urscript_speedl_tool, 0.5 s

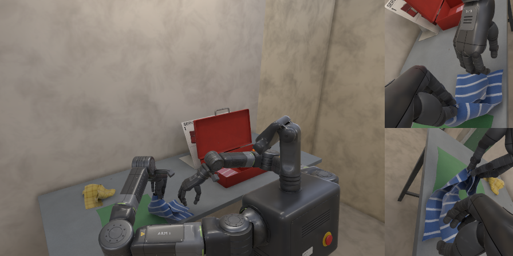R -18 719 1001, -4 100 0, -98 -4 -17, 31, tips 15 24 125, 21 70 126, 4 70 125, -12 70 121, -28 72 109. L -141 655 967, 0 100 0, -31 0 -95, 0, tips 12 -36 125, 17 -49 125, 4 -49 126, -13 -47 122, -27 -49 109. Base. Camera 782, 0 34 94, 100 1 0

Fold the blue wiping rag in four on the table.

speedl(in_tool([0.023, 0.024, 0.037, -0.01, 0.02, -0.41]), a=5) # right
rq_move(174) # right
set_thumb([0.000, 0.000, 0.000]) # right
set_index([0.000, 0.000, 0.000]) # right
set_middle([0.000, 0.000, 0.000]) # right
set_ring([0.000, 0.000, 0.000]) # right
set_little([0.000, 0.000, 0.000]) # right
speedl(in_tool([0.000, 0.000, 0.000, 0.00, 0.00, 0.00]), a=5) # left
rq_move(255) # left
set_thumb([0.000, 0.000, 0.000]) # left
set_index([0.000, 0.000, 0.000]) # left
set_middle([0.000, 0.000, 0.000]) # left
set_ring([0.000, 0.000, 0.000]) # left
set_little([0.000, 0.000, 0.000]) # left
set_base([0.000, 0.000, 0.000])
